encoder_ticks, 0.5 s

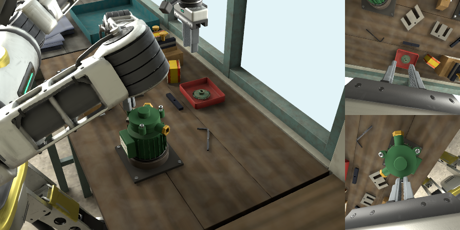R joints 112 -12 -100 92 -68 76 131, 289 137 160, 0 0 -100, -53 -85 0, 8. L joints 123 53 -119 88 109 -89 49, 475 322 216, 0 0 -100, -32 95 0, 34. Torso joints 373. Base. Camera 326 -605 679, 8 79 -60, 99 -12 -3
3323,1915,915,3097,1274,2912,3542,8,3448,2654,693,3054,3289,1036,2605,34,373,0,0,2048

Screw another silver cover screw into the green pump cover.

3378,1906,871,3101,1332,2856,4011,0,3448,2654,693,3053,3289,1036,2604,34,373,0,0,2048
